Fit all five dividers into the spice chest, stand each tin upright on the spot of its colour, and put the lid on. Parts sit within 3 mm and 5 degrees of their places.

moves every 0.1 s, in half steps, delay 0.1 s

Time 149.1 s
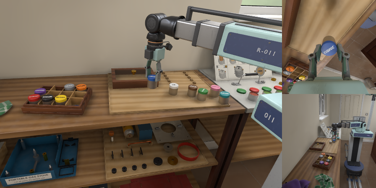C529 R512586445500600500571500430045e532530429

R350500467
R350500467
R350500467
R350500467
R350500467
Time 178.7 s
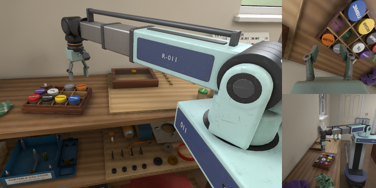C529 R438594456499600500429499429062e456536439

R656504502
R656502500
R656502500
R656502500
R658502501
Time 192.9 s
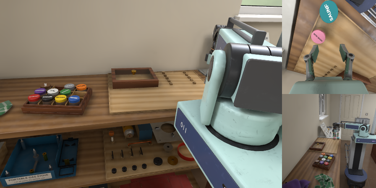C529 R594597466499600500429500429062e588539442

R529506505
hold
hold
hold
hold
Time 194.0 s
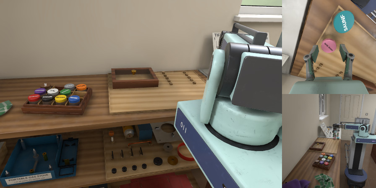C529 R602605468500600500429500429062e594547444

hold
hold
hold
R500500500498500501460
R500500500498500501460
R500500500500500500460
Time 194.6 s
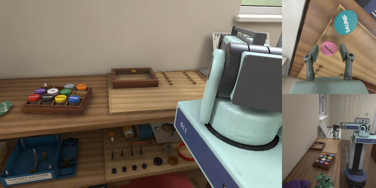C529 R602607468500600500429500429061e595547445

hold
R500500500500500500460
R500500500500500500490
R500500500500500500490
R500500500500500500490
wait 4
R500478500
R500454500
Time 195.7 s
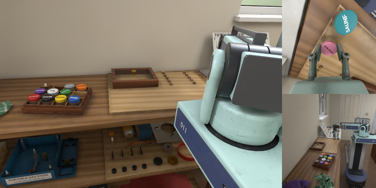C529 R602607468500600500429500429045e595547445

R497426500
R493410498
R469406494
R443414490
R408436485
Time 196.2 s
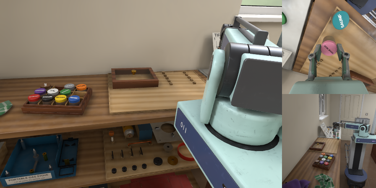C529 R601594468500600500429500429045e594537444

R382460482
R364482478
R355492476
R352498476
R352500476
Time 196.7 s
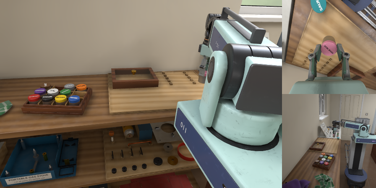C529 R577586464501600500429500429045e571530439

R352500476
R352500476
R351500474
R351500474
R351500474
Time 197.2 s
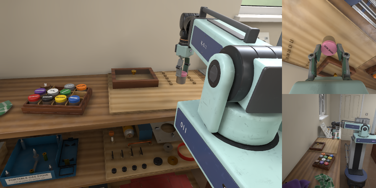C529 R551586460501600500429500429045e553530435

R352500476
R352500476
R350500477
R350500477
R350500477
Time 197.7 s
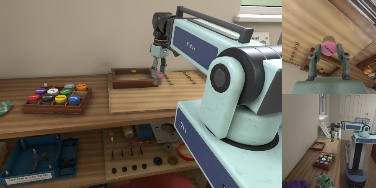C529 R519586454501600500429500429045e525530431

R350500477
R352500476
R352500476
R352500476
R350498477
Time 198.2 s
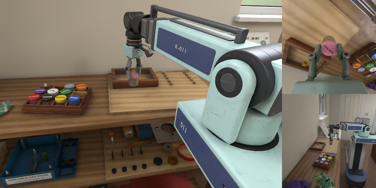C529 R491586450500600500429500429045e501530428

R350498477
R350500477
R352502476
R355504476
R360508477
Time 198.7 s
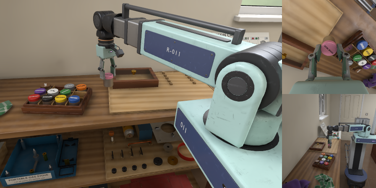C529 R465586446500600500429500429045e481530427

R366514477
R376520480
R394524483
R416522485
R447516492
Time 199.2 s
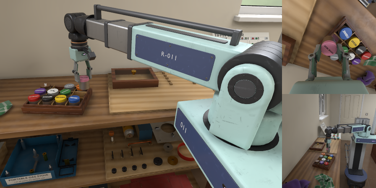C529 R439589441500600500429500429045e458532425

hold
hold
hold
hold
R501520504
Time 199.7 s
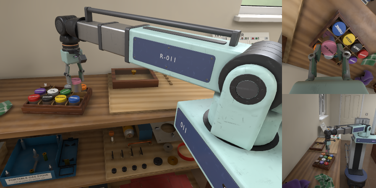C529 R432591440500600500429500429045e452534425

R503542507
R503566507
R502576506
R501570502
R501554502
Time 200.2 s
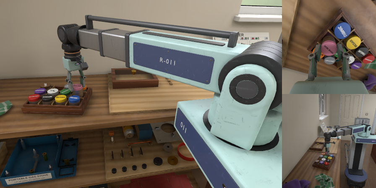C529 R433602441500600500429500429045e452543426

R500534500
hold
hold
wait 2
R500500500500500500517
hold
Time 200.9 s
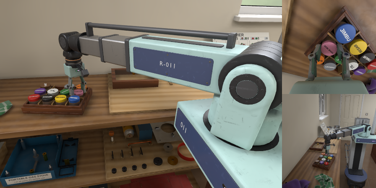C529 R433606441500600500429500429045e452547426

hold
hold
hold
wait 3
R500478500
R500458500
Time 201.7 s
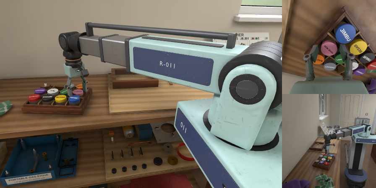C529 R433606441500600500429500429062e452547426

R500442500
R502442499
R500458500
hold
hold
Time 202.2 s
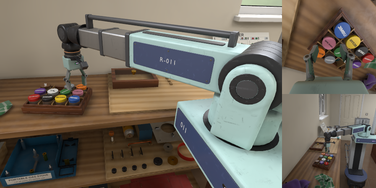C529 R433596441500600500429500429062e453539426

hold
R500498500
hold
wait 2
B498500500
B494500500
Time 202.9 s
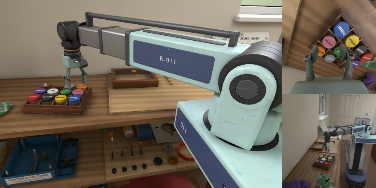C529 R433596441500600500429500429062e453538426

B492500500
hold
hold
hold
hold
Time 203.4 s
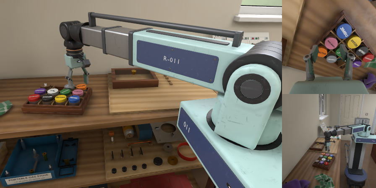C529 R435596442500600500429500429062e455538426

hold
hold
R520492502
R545484505
R582482509
R611486513
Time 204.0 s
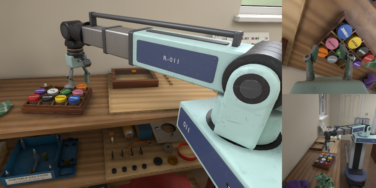C529 R438594442500600500429500429062e459537427

R632494517
R644500520
R649502519
R652504519
R650504517
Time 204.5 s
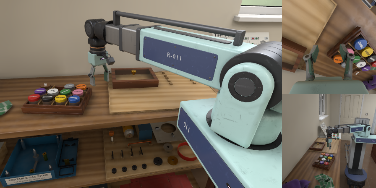C529 R464593446499600499429499429062e484536428

R650504517
R650502517
R653502518
R653502518
R652502516
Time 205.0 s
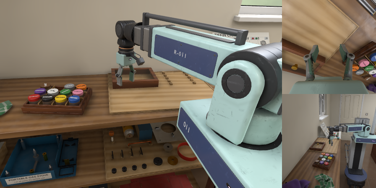C529 R490594449499600499429499429062e505537428

R651502515
R651502515
R651504515
R652504513
R652504513
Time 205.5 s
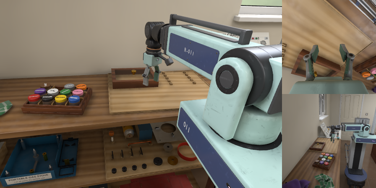C529 R523595452499600499429499429062e534537429

R651502515
R625502512
R583500507
hold
R514500501
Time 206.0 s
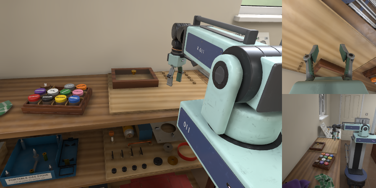C529 R547595455499600500429499429062e551538430

hold
R501500502499500498500
hold
hold
R521500506
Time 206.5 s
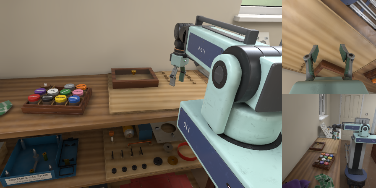C529 R548595455500600499429499429062e551538430

R546500512
R581500517
R606502520
R623502516
R631504510
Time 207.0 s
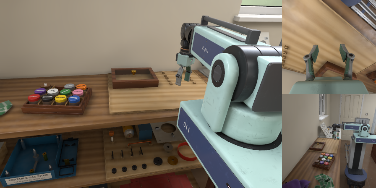C529 R560595457500600499429499429062e563538433

R632506501
R632506491
R628508484502500499500
R626508475
R620510467
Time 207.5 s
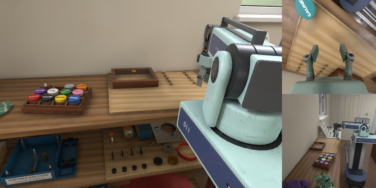C529 R585596457499600499429499429062e583539432

R614510462
R596510463
R574508468
R546506478
hold
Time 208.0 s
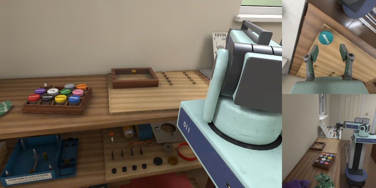C529 R603598451499600500429499429062e595540428

hold
hold
hold
R503518503
R504536505
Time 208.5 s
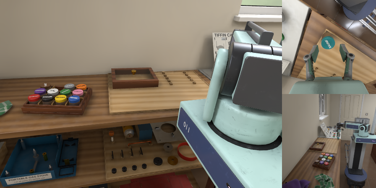C529 R606598449500600500429500429062e597540426

R505550506500498500500
R504550505
R501536502
hold
hold
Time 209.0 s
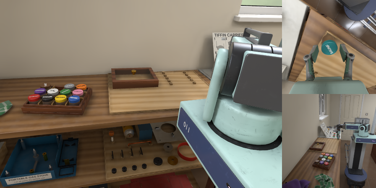C529 R607607450500600500430500428062e598547427

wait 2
R500500500500500500460
R500500500500500500460
R500500500500500500460
R500500500500500500460
R500500500500500500490
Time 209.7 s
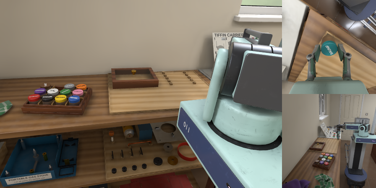C529 R607607450500600500430500428046e598547427

R500500500500500500490
R500500500500500500490
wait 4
R500476500
R500452500
R497422500
R491408502
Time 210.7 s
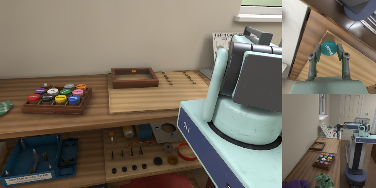C529 R607601450500600500430500428046e598543427

R465406508
R436416513
R401440521
R376464525
R358482525500500500500
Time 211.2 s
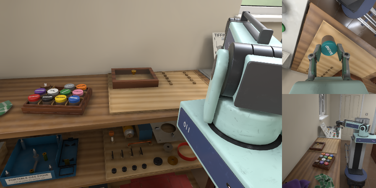C529 R594587453501600500430500428046e588531429

R350492524
R345498518
R345500515
R344502510
R344502508
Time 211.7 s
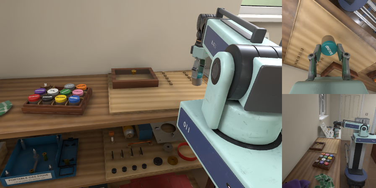C529 R565586457501600500430501428046e564530432

R344502505
R343502503
R343502503
R342502502
R344500500
